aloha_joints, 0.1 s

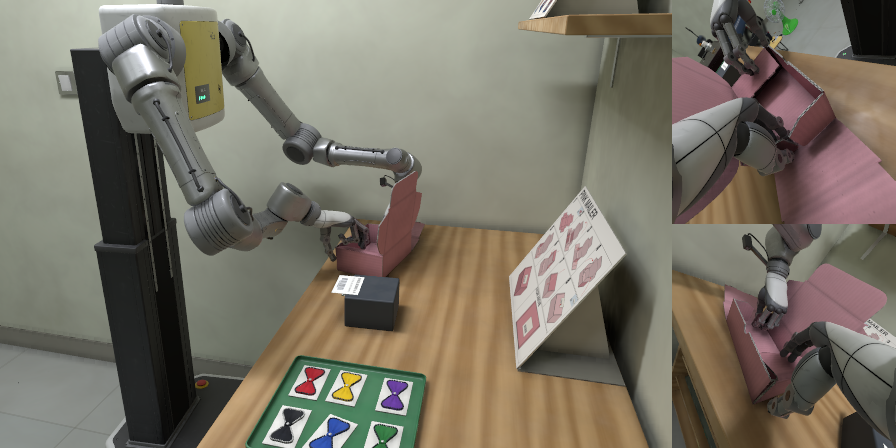R joints 31 26 -90 101 -27 -59 88, 458 61 864, 25 15 -95, 84 45 30, 70, tips 12 8 134, 25 94 136, 6 94 135, -10 44 71. L joints 25 25 -23 78 63 -84 -92, 584 232 818, 17 5 -98, 34 93 10, 0, tips 17 -43 133, 27 -56 133, 6 -56 132, -12 -55 131. Torso joints 901. Base. Camera 667 -1251 1430, -17 92 -35, 98 17 -1
[0.430, 0.433, -0.400, 1.361, 1.100, -1.466, -1.612, 0.00, 0.017, -0.043, 0.133, 0.027, -0.056, 0.133, 0.006, -0.056, 0.132, -0.012, -0.055, 0.131, 0.540, 0.449, -1.575, 1.767, -0.466, -1.038, 1.535, 0.68, 0.012, 0.008, 0.134, 0.025, 0.094, 0.136, 0.006, 0.094, 0.135, -0.010, 0.044, 0.071, 0.901, 0.000, 0.000, 0.000]

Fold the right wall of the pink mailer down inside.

[0.426, 0.421, -0.411, 1.317, 1.095, -1.436, -1.642, 0.00, 0.022, -0.079, 0.114, 0.021, -0.039, 0.126, 0.006, -0.050, 0.129, -0.011, -0.051, 0.129, 0.594, 0.474, -1.606, 1.769, -0.395, -0.984, 1.466, 0.65, 0.012, 0.011, 0.134, 0.025, 0.093, 0.136, 0.007, 0.092, 0.135, -0.010, 0.044, 0.070, 0.901, 0.000, 0.000, 0.000]
